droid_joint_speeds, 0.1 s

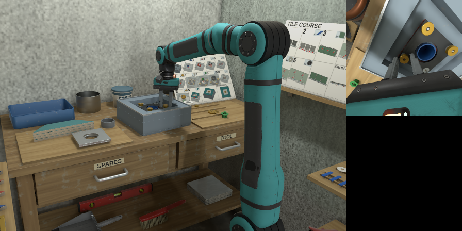R joints 1 3 103 0 73 38, 678 -14 93, 0 0 -100, 64 77 0, 31. Camera -466 682 517, 79 -51 -34, -53 -85 3

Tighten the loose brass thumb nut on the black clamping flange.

[0.00, 0.01, -0.01, -0.01, 0.00, -2.00, 0.72]
